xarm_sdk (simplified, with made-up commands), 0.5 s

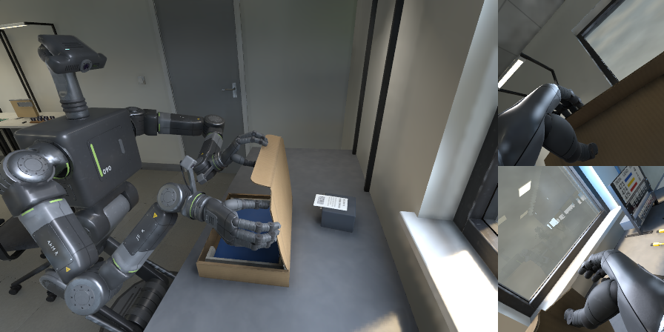R 624 -215 280, 91 38 -17, 38 -92 0, 62, tips 15 8 124, 21 86 125, 4 86 125, -12 86 121, -27 86 110. L 571 69 302, 98 1 -18, -18 -1 -98, 58, tips 15 -8 124, 21 -80 125, 4 -81 124, -12 -81 121, -28 -88 110. Base. Camera 684 -625 611, -20 87 -45, 98 19 -7
right.set_servo_cartesian([624.5, -214.9, 279.8, 178.6, -79.9, 23.9])
right.set_gripper_position(552)
right.move_thumb(15.0, 8.3, 124.2)
right.move_index(20.6, 85.5, 125.4)
right.move_middle(4.2, 85.9, 125.1)
right.move_ring(-12.3, 86.3, 121.2)
right.move_little(-27.2, 86.5, 110.0)
left.set_servo_cartesian([571.4, 68.9, 302.2, -100.4, -0.7, -89.3])
left.set_gripper_position(512)
left.move_thumb(15.2, -8.1, 124.4)
left.move_index(21.2, -80.4, 125.4)
left.move_middle(4.1, -81.5, 124.3)
left.move_ring(-12.1, -81.5, 121.4)
left.move_little(-27.6, -88.3, 109.5)
base.move(0.0, 0.0, 0.0)

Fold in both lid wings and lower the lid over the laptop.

right.set_servo_cartesian([621.5, -217.7, 282.2, 178.5, -79.9, 23.9])
right.set_gripper_position(557)
right.move_thumb(15.1, 8.0, 124.2)
right.move_index(20.7, 85.7, 125.3)
right.move_middle(4.1, 86.5, 125.1)
right.move_ring(-12.4, 86.4, 121.2)
right.move_little(-27.9, 89.4, 109.0)
left.set_servo_cartesian([553.8, 125.2, 298.0, -117.8, -24.0, -82.2])
left.set_gripper_position(543)
left.move_thumb(15.3, -8.0, 124.3)
left.move_index(21.1, -83.9, 125.3)
left.move_middle(4.1, -84.6, 125.3)
left.move_ring(-12.3, -86.0, 121.6)
left.move_little(-27.7, -90.4, 108.5)
